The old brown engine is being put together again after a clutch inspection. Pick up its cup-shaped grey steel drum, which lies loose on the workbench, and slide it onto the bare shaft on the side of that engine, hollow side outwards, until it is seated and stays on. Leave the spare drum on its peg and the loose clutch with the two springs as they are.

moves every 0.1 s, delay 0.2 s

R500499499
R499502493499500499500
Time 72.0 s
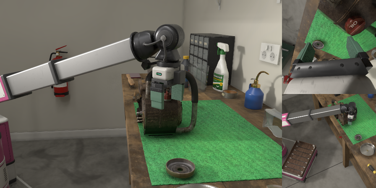C517 R518561432500600500565500576094e497519443

R498506485498499497500
R496514472496497494500
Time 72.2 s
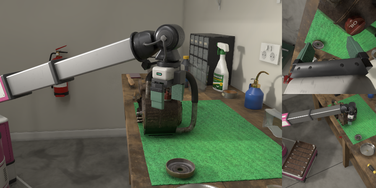C517 R518561431500600499565500576094e497520442

R496522461493496490500
R496531457490496487500
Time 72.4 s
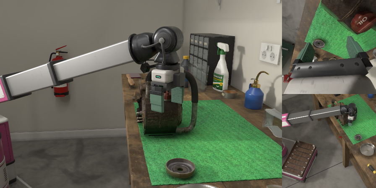C517 R518564425504600497563500578094e494522438

R496537459490495487500
R497534469492496489500
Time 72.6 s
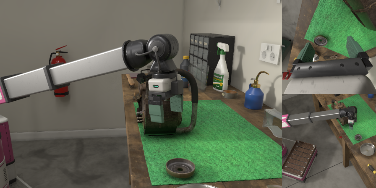C517 R517571416514599490561499579094e489529433

R499527480494497493500
R500517491497499496500
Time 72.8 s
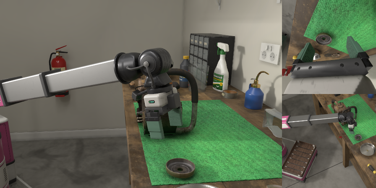C517 R516579409522596485558499581094e485537429

hold
R499500499500500500500
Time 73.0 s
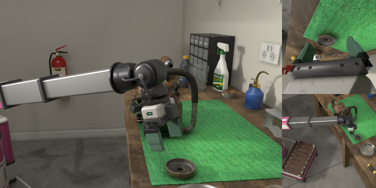C517 R516583407525595483557500582094e483541429

hold
hold
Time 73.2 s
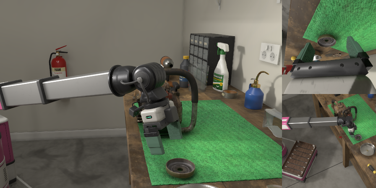C517 R516583407526595483557500582094e483542428

R502502497
R505506492
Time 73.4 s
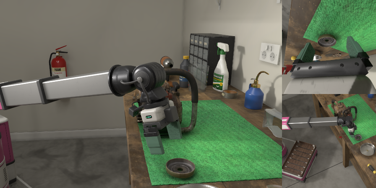C517 R516583407525595483557500582094e483542428

R509511485
R512516480
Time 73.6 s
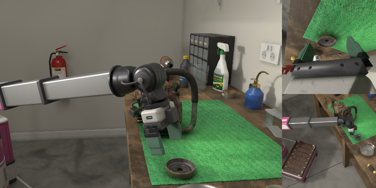C517 R517584405525595483557500582094e484543427

R512518481
R510518487
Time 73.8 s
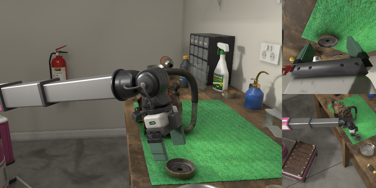C517 R519588401525595483557500582094e487546423

R507516493
R505512496
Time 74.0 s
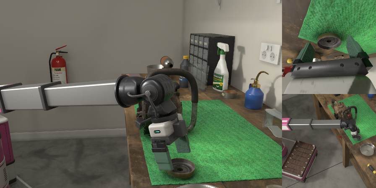C517 R522592398525595483557500582094e489550420

R502506498
hold
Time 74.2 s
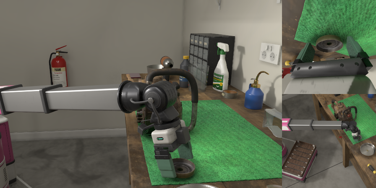C517 R523595397525595483557500582094e490552419

R500499499499500500460
R500499499499500500460
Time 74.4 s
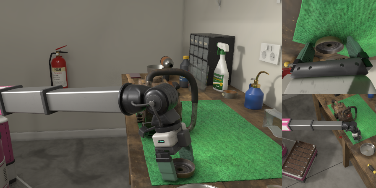C517 R523596397525595483557500582094e490553419

R500499500500500500460
R500499500500500500460
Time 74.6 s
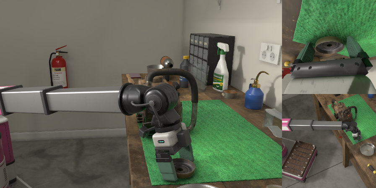C517 R523596397525595482557500582094e490553419

R500499500500500500490
R500499500500500500490
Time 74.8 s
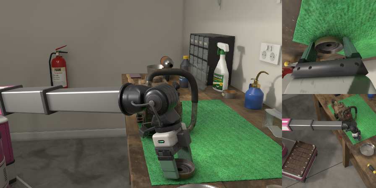C517 R523596397525595482557501582075e490553420

R499499500500500500490
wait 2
R500499499
hold
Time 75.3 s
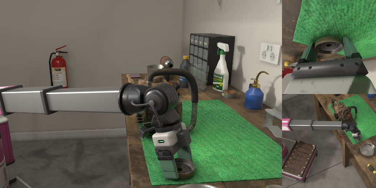C517 R523596397525595482557501582075e490553420

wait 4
R500498499
hold
hold
R498497500
R494490503
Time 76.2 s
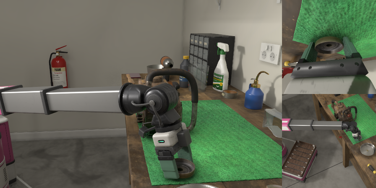C517 R523596397525595482557501582075e490553419

R488482507501501498500
R481476513502506493500
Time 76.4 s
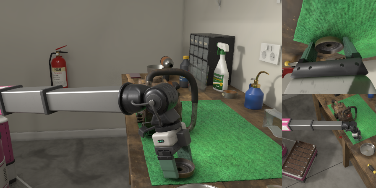C517 R522594397525595482557501582075e489551420

R476473517502510489500
R474476519503512486500
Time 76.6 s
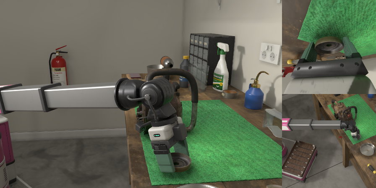C517 R519589400528594482560497580075e484548422

R475480518504513486500
R477485518505513486500
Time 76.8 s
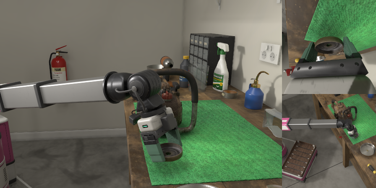C517 R513584404536591481566489574075e475544427

R478488517506512486500
R478491517506512485500
